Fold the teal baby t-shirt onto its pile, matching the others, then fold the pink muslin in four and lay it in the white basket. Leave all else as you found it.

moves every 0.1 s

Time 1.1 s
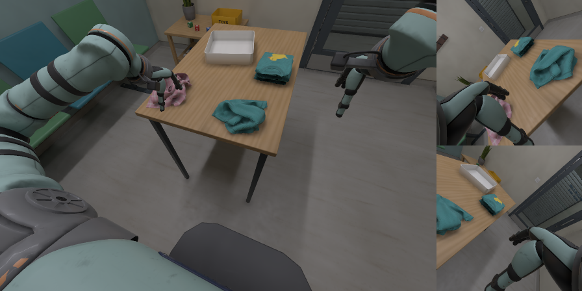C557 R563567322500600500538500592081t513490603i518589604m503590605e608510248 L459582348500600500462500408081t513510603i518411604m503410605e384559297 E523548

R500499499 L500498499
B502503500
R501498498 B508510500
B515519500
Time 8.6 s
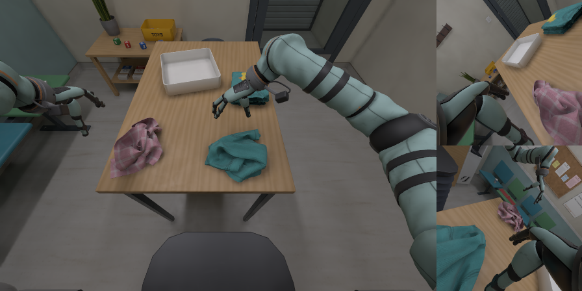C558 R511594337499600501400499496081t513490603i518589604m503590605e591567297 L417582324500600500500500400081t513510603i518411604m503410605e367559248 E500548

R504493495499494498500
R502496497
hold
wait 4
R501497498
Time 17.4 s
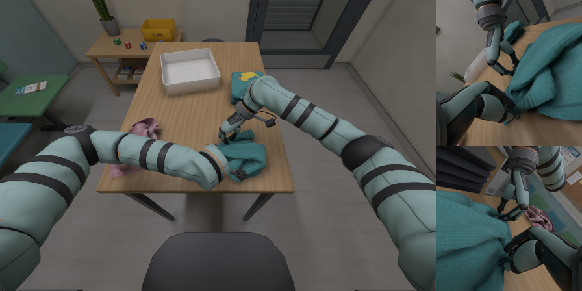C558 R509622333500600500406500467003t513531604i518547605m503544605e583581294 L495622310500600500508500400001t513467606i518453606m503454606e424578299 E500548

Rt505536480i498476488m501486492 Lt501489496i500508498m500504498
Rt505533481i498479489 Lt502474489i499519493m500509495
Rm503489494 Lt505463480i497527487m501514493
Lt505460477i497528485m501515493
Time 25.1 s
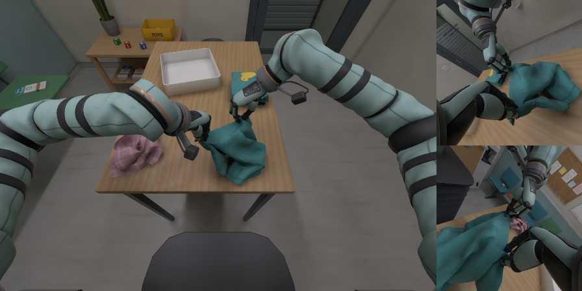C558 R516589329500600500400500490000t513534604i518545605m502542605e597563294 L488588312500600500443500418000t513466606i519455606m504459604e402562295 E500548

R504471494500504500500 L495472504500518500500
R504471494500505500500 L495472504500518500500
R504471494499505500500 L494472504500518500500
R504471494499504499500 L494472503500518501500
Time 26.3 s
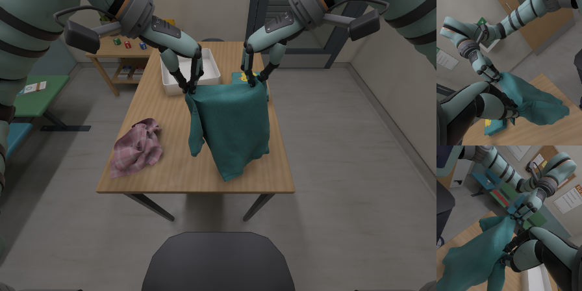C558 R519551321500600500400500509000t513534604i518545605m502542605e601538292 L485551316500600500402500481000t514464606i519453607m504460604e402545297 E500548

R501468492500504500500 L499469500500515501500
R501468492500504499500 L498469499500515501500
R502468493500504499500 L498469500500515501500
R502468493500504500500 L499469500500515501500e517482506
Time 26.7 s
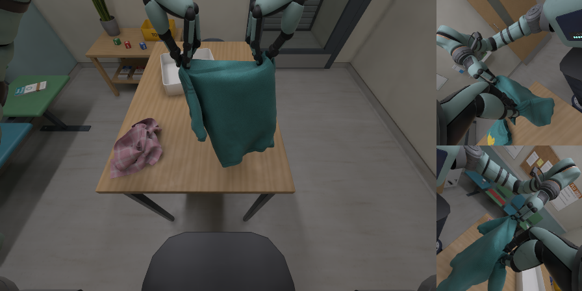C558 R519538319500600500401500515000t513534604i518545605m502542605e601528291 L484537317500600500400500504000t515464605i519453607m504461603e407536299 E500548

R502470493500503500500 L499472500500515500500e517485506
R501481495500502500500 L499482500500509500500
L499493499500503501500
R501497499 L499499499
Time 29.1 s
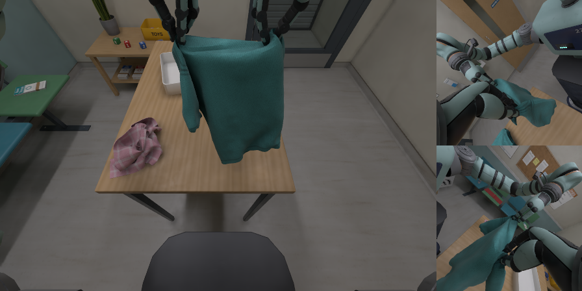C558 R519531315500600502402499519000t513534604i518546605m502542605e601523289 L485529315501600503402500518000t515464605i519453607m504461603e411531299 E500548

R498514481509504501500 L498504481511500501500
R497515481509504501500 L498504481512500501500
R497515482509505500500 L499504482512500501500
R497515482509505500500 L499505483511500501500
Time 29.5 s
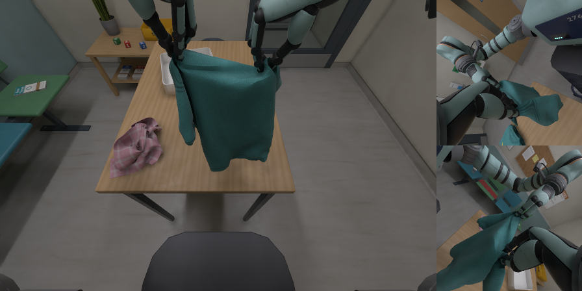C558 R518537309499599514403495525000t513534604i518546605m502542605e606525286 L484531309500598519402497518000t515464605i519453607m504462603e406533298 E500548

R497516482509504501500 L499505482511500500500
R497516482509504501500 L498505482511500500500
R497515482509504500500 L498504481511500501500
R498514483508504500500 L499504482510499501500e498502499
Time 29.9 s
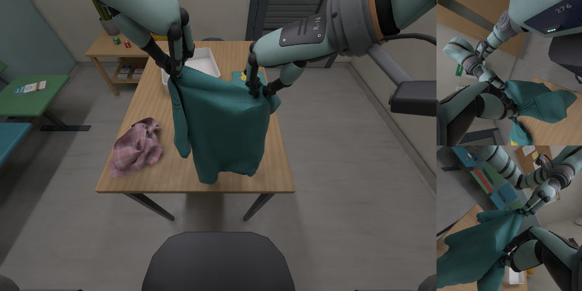C558 R516545301500595530405490531000t513534604i518546605m502542605e609525283 L484533301501593537402494517000t515463605i519452607m504462603e403533296 E500548

R499509489505503501500 L499502489506499500500e500503500
hold
L500500500500500501500
R500499500
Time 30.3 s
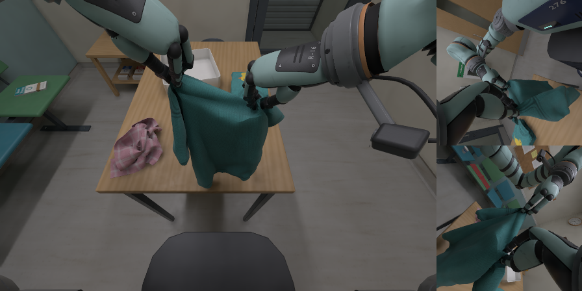C558 R516547299499594534406487533000t512534604i518546605m502542605e609526283 L484535299501590543402493517000t515463605i519452607m504462603e403534296 E500548

hold
hold
hold
hold
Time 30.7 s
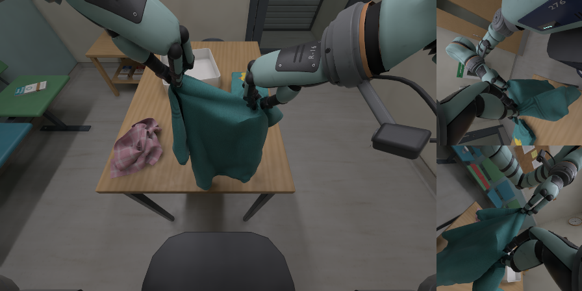C558 R516547299499594534406487533000t513534604i518546605m502542605e609525283 L484535299501590543402493517000t515463605i519452607m504462603e403534296 E500548

hold
hold
hold
hold
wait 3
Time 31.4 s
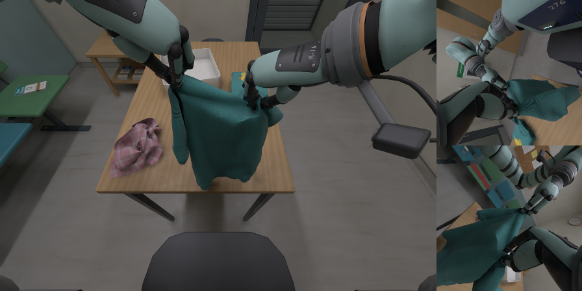C558 R516547299499594534406488533000t513534604i518546605m502542605e609525283 L484535299501590543402493517000t515463605i519452607m504462603e403534296 E500548

hold
hold
hold
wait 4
L499499499
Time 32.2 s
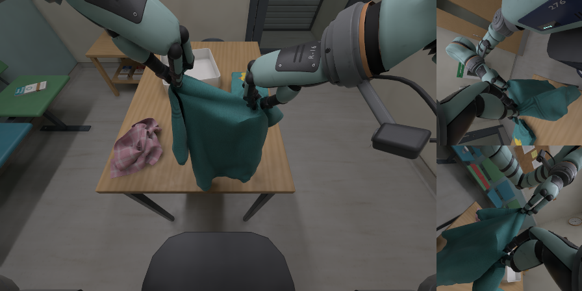C558 R516547299499594534406487533000t513534604i518546605m502542605e609525283 L484535299501590543402493517000t515463605i519452607m504462602e403534296 E500548

hold
hold
hold
hold
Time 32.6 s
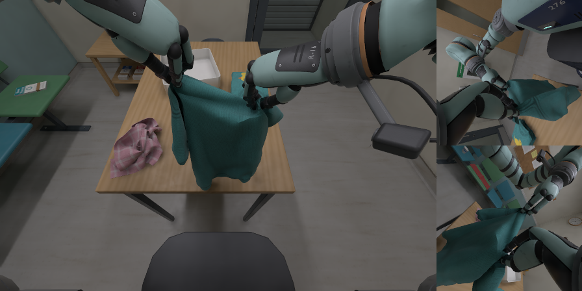C558 R516547299499594534406488533000t513534604i518546605m502542605e609525283 L484535299501591543402493517000t515463605i519452607m504462602e403534296 E500548

hold
hold
hold
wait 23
R500507502499507501500 L500506503
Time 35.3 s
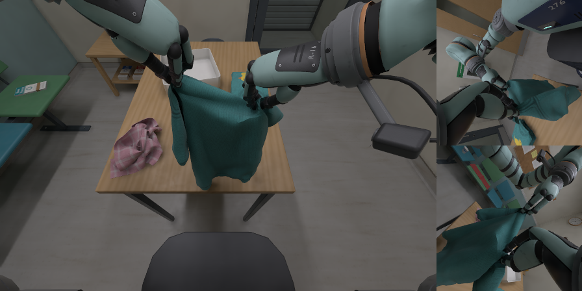C558 R516547299499594534406488533000t513534604i518546605m502542605e609525283 L484535299501590543402493517000t515463605i519452607m504463602e403534296 E500548

R500514506498514503500 L500513506
R500516507497516505500t505532481e496509507 L499516508e500510500
R500516506497516504500e488534521 L499516508e499519502
R499514504498513503500e471566535 L499514507
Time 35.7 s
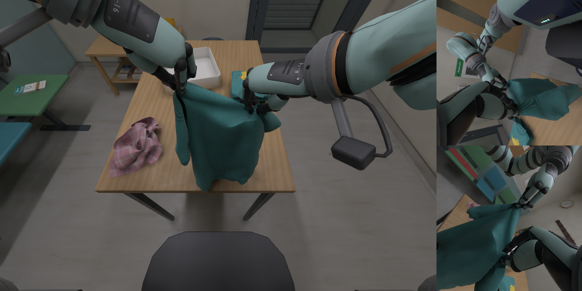C558 R516553302501595530417484553000t512535604i518545605m502542605e606531287 L484541302501591542402493517000t515463605i519452607m504463602e402539297 E500548

R500511503498512502500e454589537 L499510505
R502511503498511502500e435600528 L499510504
R501509506499512503500e434586513 L499511505
R499506507500511503500e457550502 L499514506
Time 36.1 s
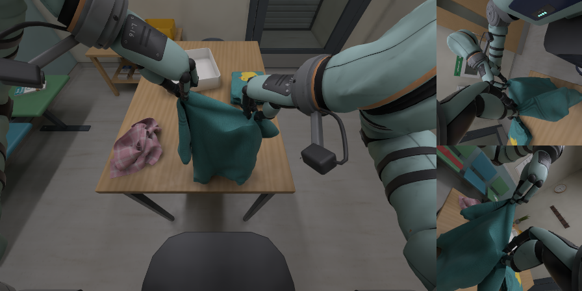C558 R516559304501597526428482567000t512535604i518545605m502542605e583569299 L484546305501591542402493517000t515463605i519452607m504463602e402545297 E500548

R498502503 L499511504
L500505501
hold
hold
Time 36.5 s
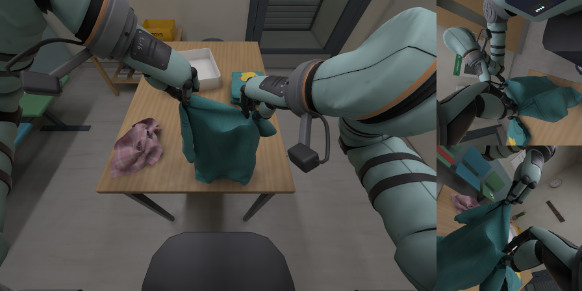C558 R516560305501596526431481570000t512535604i518545605m502542605e579573299 L484549307501591543402493517000t515463605i519452607m504463602e402548297 E500548

R501499499500500500500
hold
hold
hold
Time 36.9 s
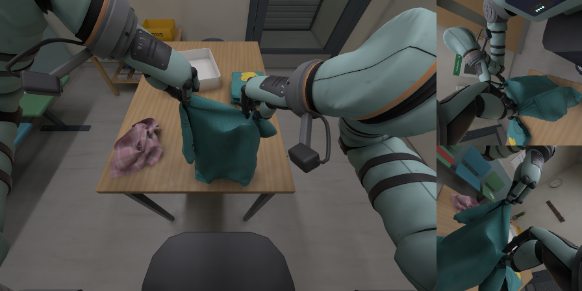C558 R516560305501596526431481570000t512535604i518545605m502542605e579573299 L484549307501591542402493517000t515463605i519452607m504463602e402548297 E500548

hold
hold
hold
hold
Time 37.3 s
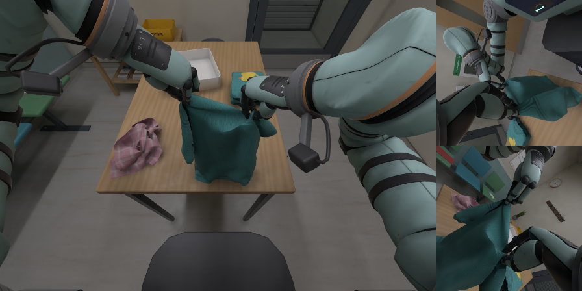C558 R516560305501596526431481570000t512535604i518545605m502542605e579573299 L484549307501591543402493517000t515463605i519452607m504463602e402548297 E500548

hold
hold
hold
R500509505499501500500 L500509506
R500519512499502501500 L500519514
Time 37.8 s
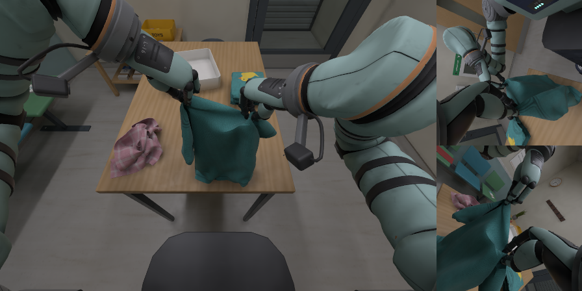C558 R516561306501597526432481571000t512535604i518545605m502542605e578576298 L484551308501591543402493517000t515463605i519452607m504463602e402550297 E500548

R501523515498502501500 L500523517
R501523515498502500500 L500522517
R501523514499503500500 L500522516e505527498
R501523513499503500500 L500522516
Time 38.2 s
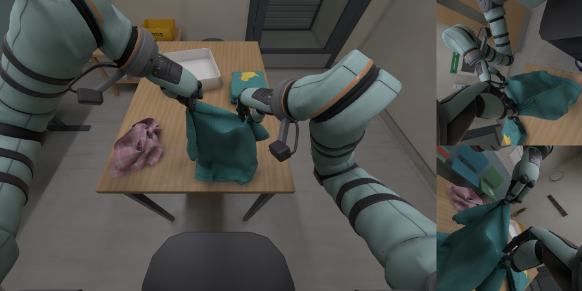C558 R516573313500597523435483574000t512535604i518545605m502542605e571594289 L484562316501591542402493517000t515463605i519452607m504463602e403561296 E500548

R501523513499502500500e468538471 L499522516
R500523514498502500500e463535468 L499522516
R501522515e464528469 L500522518
R502521515499502500500e477519475 L500522519499500501500
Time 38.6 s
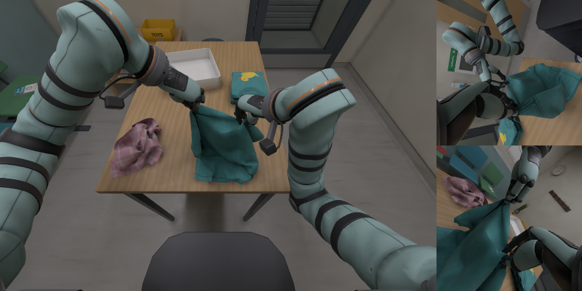C558 R516582319499598520436484575000t512535604i518545605m502542605e558608277 L484571323501591542402493517000t515463605i519452607m504463602e406571294 E500548

R502521515e498512485 L500522520
R502520516500501499500e515506492 L501522520499499501500
R503520517500501499500e523502496 L501523520499499501500
R503520517500501500500e525500498 L501522520499499500500
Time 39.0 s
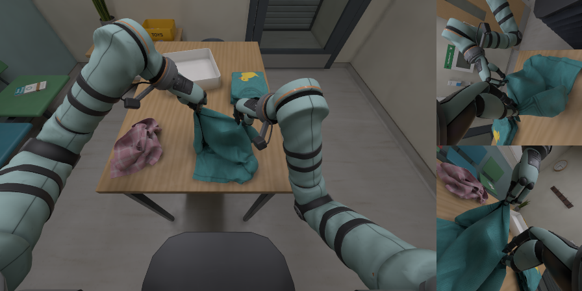C558 R517592328500598519438486577000t512535604i518545605m502542605e561611273 L484582333501592540402493517000t515462605i519451607m504464602e409578293 E500548

R502521516500501500500e524500499 L500522519499499500500
R502520516500501500500e516500497 L499523520499500501500
R502520517500501500500 L500523520499500501500
R502519515499501501500 L500520518
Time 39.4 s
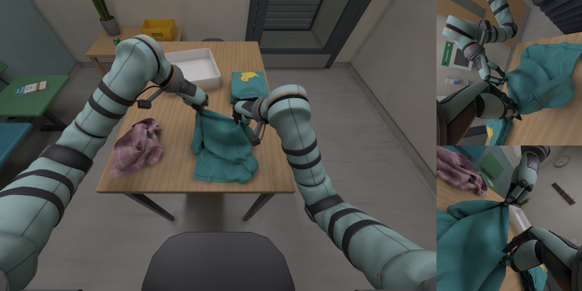C558 R517601335500598518439486578000t512535604i518545605m502542605e568611272 L484592342501593538402494517000t515462605i519451607m504464601e413584292 E500548

R502512509 L500512510500499501500
L500504502
hold
hold
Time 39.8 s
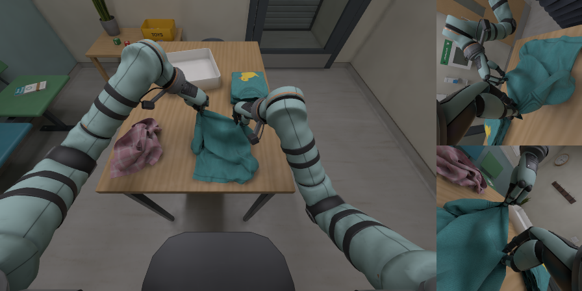C558 R517603337500598517439486578000t512535604i518545605m502542605e569611271 L484594344501593538402494517000t515462605i519451607m504464601e415586291 E500548

hold
hold
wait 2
R500499499e514494506
Re534482514
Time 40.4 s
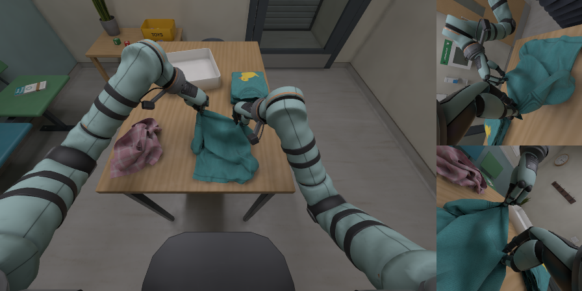C558 R517603337500598517439486578000t512535604i518545605m502542605e571610272 L484594344501593538402494517000t515462605i519451607m504464601e415586291 E500548

Re545471519
Re545465520
R501499499500500500500e541460519
Re536456518
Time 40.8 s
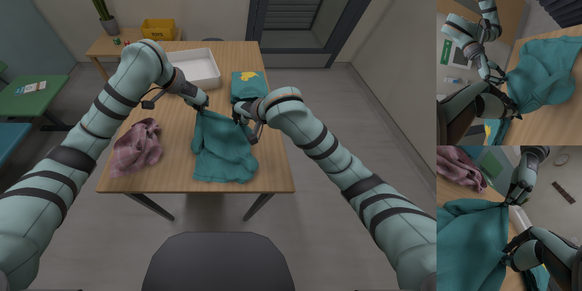C558 R517603337500598518439486578000t512535604i518545605m502542605e589596280 L484594344500593538402494517000t515462605i519451607m504464601e415586291 E500548

Rm503486492e530454516 L499499499
Re523457514
R502499499e513473508
Re505490503
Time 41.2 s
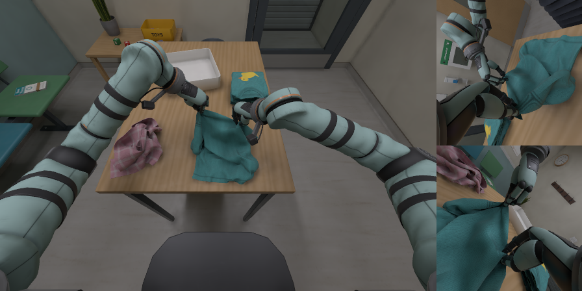C558 R517603337500598518439486578000t512534604i518545605m502542606e599580286 L484594344500593538402494517000t515462605i519451607m504464601e415586291 E500548

hold
hold
hold
R501503508499498499500 L499506508
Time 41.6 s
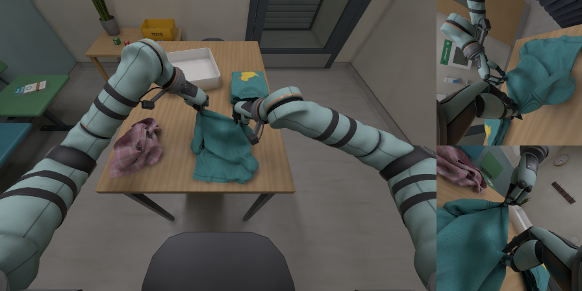C558 R517603337500598518439486578000t512534604i518545605m502542606e600579286 L484595345500593538402494517000t515462605i519451607m504464601e415585291 E500548

R501507517499497499500 L499513518
R500509521499496499500 L500515522
R501508522499496499500 L500515522
R501507521499496499500 L499515522
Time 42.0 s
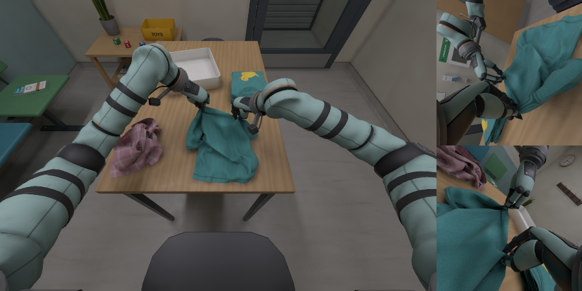C558 R517607346500599515434489575000t512534604i518545605m502542606e597579287 L485601355501593537402494517000t515462605i519451607m504464601e419586292 E500548

R501507520500496499500 L499515521
R501507520500496500500 L499514521
R501507520499496500500 L500514521
R500508518499496499500 L500514518
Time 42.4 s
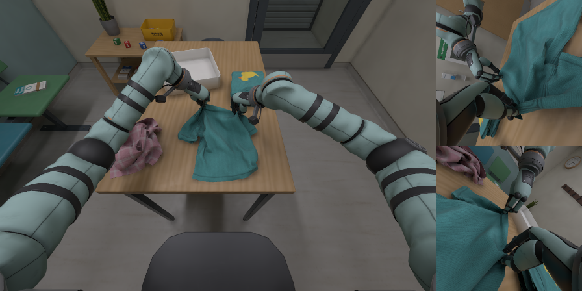C558 R517610354500599514430490571000t512534604i518545605m502542606e594578290 L485607363501593537402494517000t515462605i519451607m504465601e425585295 E500548

R500509516499496499500 L499514515502500501500m500503498
R501509514498496499500 L499513513
R501509513498496499500 L499512513502499501500
R501509513498497499500 L499513513502499501500
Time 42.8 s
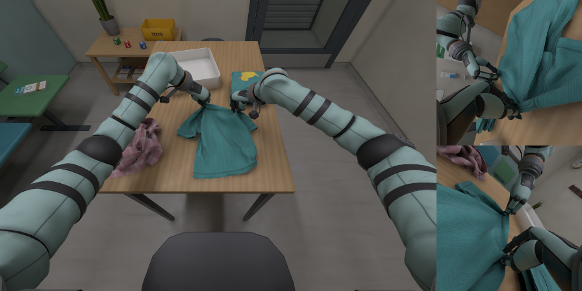C558 R517615361500599511426493567000t512534604i518545605m502542606e590578292 L484613370501592539402493517000t516462605i520451607m505465601e430584296 E500548

R500509512498497500500 L500512512
R501505508 L499507507501500501500
hold
hold
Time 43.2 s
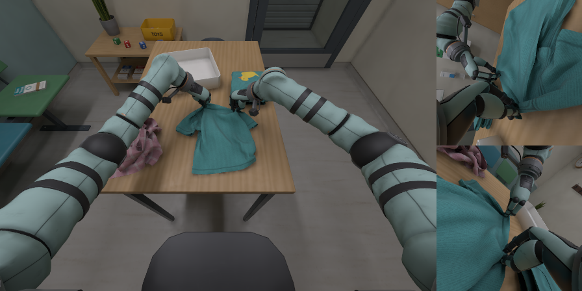C558 R517617364499600509424494565000t512534604i518545605m502542606e587578293 L485617374500591541402493517000t516462605i520451607m505465601e433583297 E500548

hold
L499500498
hold
hold
hold
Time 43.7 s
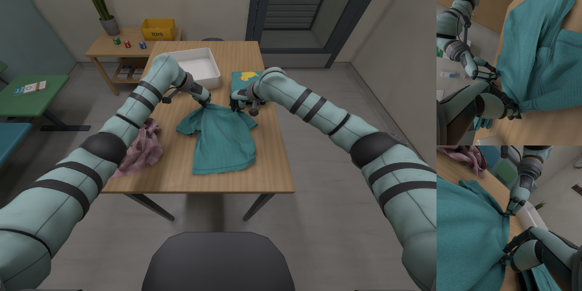C558 R517617365499600509424494565000t512534604i518545605m502542606e587578293 L485617374500591541402493517000t516462605i520451607m505465601e433583297 E500548

R500502498 L499502498
R500505497 L499505497
R501506497 L499507497
R501506498 L499506497
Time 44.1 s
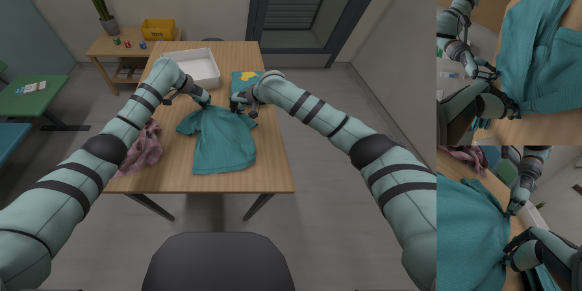C558 R517619364499600509424494565000t512534604i518545605m502542606e587579293 L485619374500591541402493517000t516462605i520451607m505465601e433584297 E500548

L499504497
hold
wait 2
Rt505528484i498481490m502490494 Lt501469482i496527487m499501499
Rt502511495i499495497m501502498 Lt498488493i498509496m499491502
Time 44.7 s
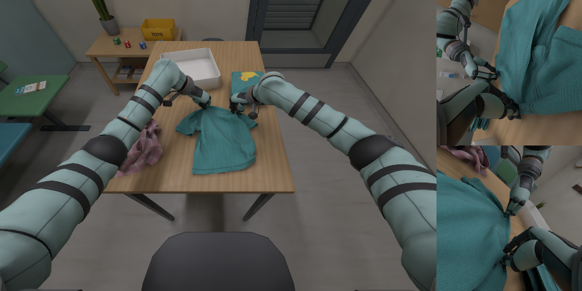C558 R517620364499600509424494565000t512534604i518545605m502542606e586580293 L484620374500591541402493517000t516462605i520451607m505465601e433585296 E500548

Rt501489500i500511500m501514500 Lt497513499i498493498m499478504
R501500499500499499500t500481501i499517500m499518500 Lt497522500i499486498m499475505
Rt500478501i499517500m500518499 Lt497526500i499486498m500477504
Rt500486500i500511500m500511499 L500499498500500500500t499516500i500490499m500488501
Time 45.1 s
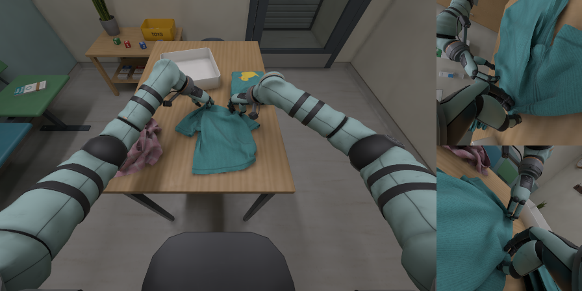C558 R518621364500600509424494565028t513520604i518560605m503560606e586580293 L484620374500591541402493517026t513479605i518440605m503441605e433585296 E500548

Rt500495500i500503500m500504500 Lt500506500i500497500m500495500
hold
Lm500501500
Rm500499500 L500498499
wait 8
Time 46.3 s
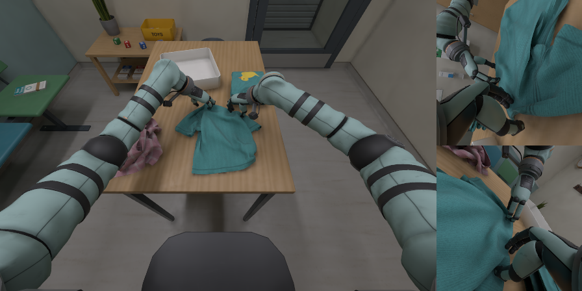C558 R518621364500600509424494565036t513515604i518563605m503563605e586580293 L484620374500591541402493517036t513485605i518437605m504437605e433585296 E500548

R500489498t500495500i500505500m500505500 L500490498t500505500i500495500m500495500
R500481497500499500500 L499481497
R500478497t500496500 L498478497t500504500
R500478497500498500500 L499479497
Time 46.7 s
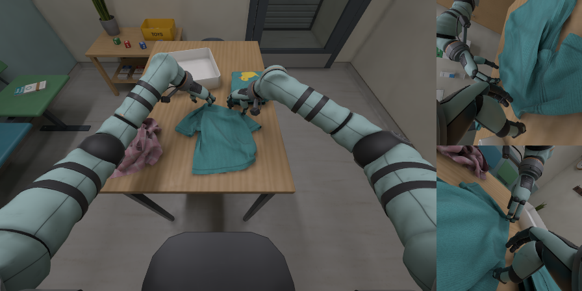C558 R518615364500600509423494564044t513511604i518568605m503568605e588577294 L484614373500591541402493517044t513489605i518432605m504432605e431583297 E500548

R501478497 L499479498
R503478496500498500500 L496479497499499500500
R515478492499495500500 L485478490497495498500e488500498
R527478488498491499500 L474478482494491497500
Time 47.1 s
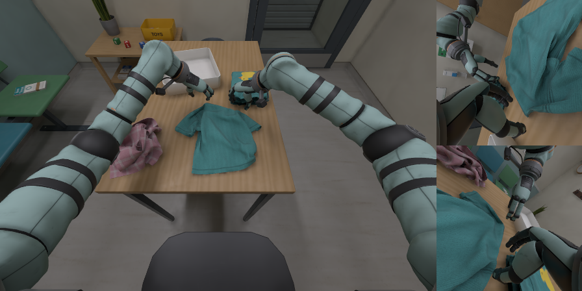C558 R519607362500600509421494561045t513511604i518568605m503568605e591572294 L483606372500592540401493515045t513489605i518432605m504432605e428582297 E500548

R533478486497490499500 L468478478492490497500
R535478486496490500500 L467478478492489497500
R534479486496489500500 L467479479491489496500
R534479486497489499500 L466480479491489496500
